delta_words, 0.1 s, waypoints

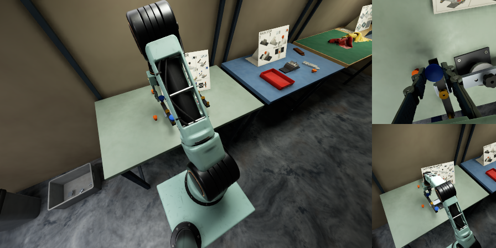R -162 564 611, 0 100 1, 91 0 41, 36. Base. Head -27 55. Camera 719, 0 82 58, 100 0 0

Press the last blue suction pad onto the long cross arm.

R down 13 tipaway 0 close 36 B499499500 E504498
